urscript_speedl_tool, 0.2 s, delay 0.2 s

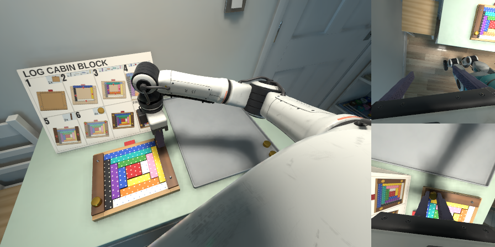R -95 476 346, 1 100 0, 39 0 -92, 25. L -439 217 -149, 0 100 0, 82 0 57, 128. Base. Head -34 48. Camera 524, 0 74 67, 100 0 0

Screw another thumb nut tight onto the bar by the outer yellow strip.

speedl(in_tool([0.000, 0.000, 0.000, 0.00, 0.00, 0.00]), a=5) # right
rq_move(176) # right
speedl(in_tool([0.000, 0.000, 0.000, 0.00, 0.00, 0.00]), a=5) # left
rq_move(0) # left
set_base([0.000, 0.000, 0.00])
set_head([0.00, 0.00])
